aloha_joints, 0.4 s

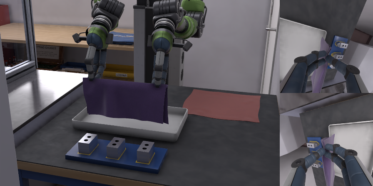R joints -24 29 79 -28 -51 -150, 739 4 164, 38 -1 -92, -92 0 -38, 0, tips 0 -11 144, 12 5 144, -12 1 146. L joints -3 22 90 -12 -50 -164, 739 203 163, 38 0 -93, 91 17 37, 0, tips 0 7 143, 12 -9 145, -12 -8 145. Torso joints 727. Base. Camera 1707 438 493, -90 -27 -34, -29 96 0
[-0.059, 0.380, 1.569, -0.204, -0.881, -2.854, 0.00, 0.000, 0.007, 0.143, 0.012, -0.009, 0.145, -0.012, -0.008, 0.145, -0.421, 0.503, 1.372, -0.496, -0.883, -2.612, 0.00, 0.000, -0.011, 0.144, 0.012, 0.005, 0.144, -0.012, 0.001, 0.146, 0.727, 0.000, 0.000, 0.000]

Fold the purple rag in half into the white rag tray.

[-0.056, 0.389, 1.539, -0.216, -0.840, -2.839, 0.00, 0.000, 0.003, 0.141, 0.012, -0.004, 0.143, -0.012, -0.004, 0.143, -0.419, 0.515, 1.334, -0.516, -0.841, -2.587, 0.00, 0.000, -0.005, 0.141, 0.012, 0.003, 0.143, -0.012, -0.005, 0.143, 0.727, 0.000, 0.000, 0.000]
